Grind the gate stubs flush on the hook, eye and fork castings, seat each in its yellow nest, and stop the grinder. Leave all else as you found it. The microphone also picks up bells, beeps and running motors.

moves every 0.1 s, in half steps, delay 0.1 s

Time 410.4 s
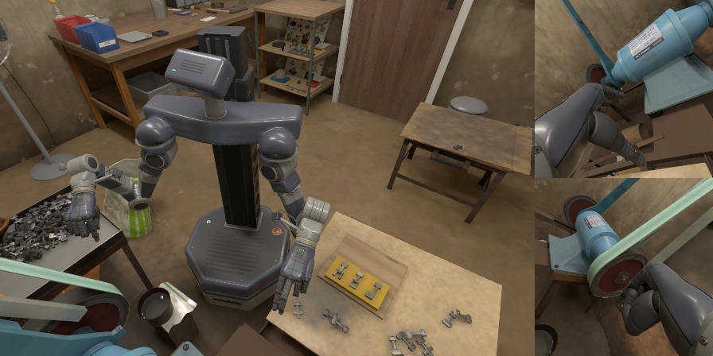C542 R370674382513589456524454415000t521544580i518548625m506544574r490540566l478538560e366709458 L513683341484591462535542584096t515512623i524394624m506394625r490459566l479461560e535715418

hold
hold
hold
hold
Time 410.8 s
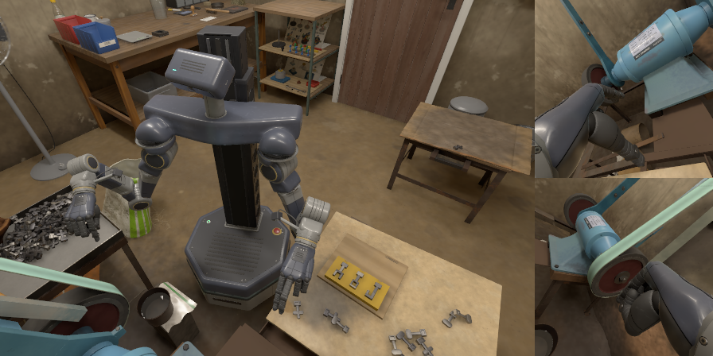C542 R370674382513589456524454415000t521544580i518548625m506544574r490540566l478538560e366709458 L513683342484591462535542584096t515512623i524394624m506394625r490459566l479461560e535715418

hold
R496494501498502500500
R478464492488510502500
R458434486477520507500
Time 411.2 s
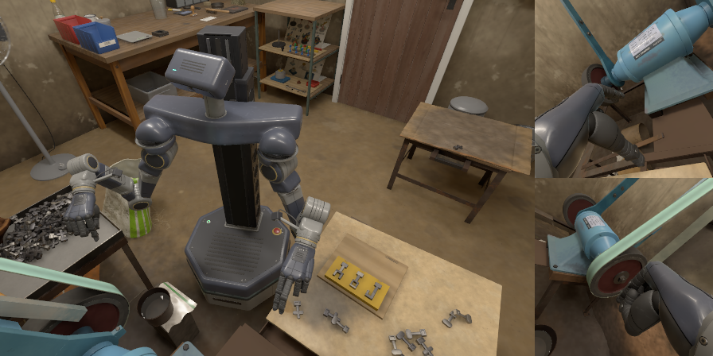C542 R369673381512588454523452415000t521544580i518548625m506544574r490540566l478538560e366709458 L514683342484591462535542584096t515512623i524394624m506394625r490459566l479461560e535715418

R449420481471524508500
R447418480469524508500
R447418480471524508500
R447418480471526508500e474478491
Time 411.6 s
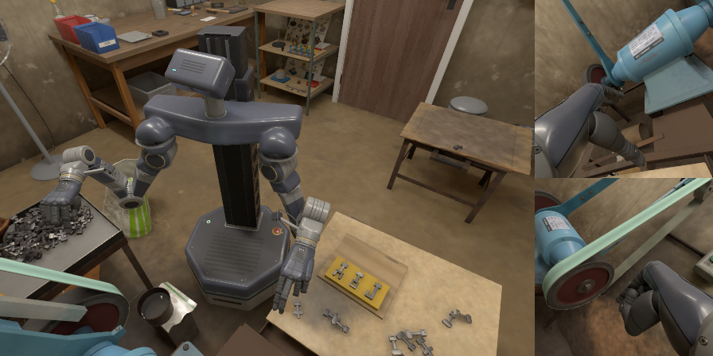C542 R358655376498577436512437424000t521544580i518548625m506544574r490540566l478538560e360704456 L513683342484591462535542584096t515512623i524394624m506394625r490459566l479461560e535715418

R447420480469526508500e479480488
R449420479469524508500e482484481
R449420479469524506500e483484477
R449420479469526508500
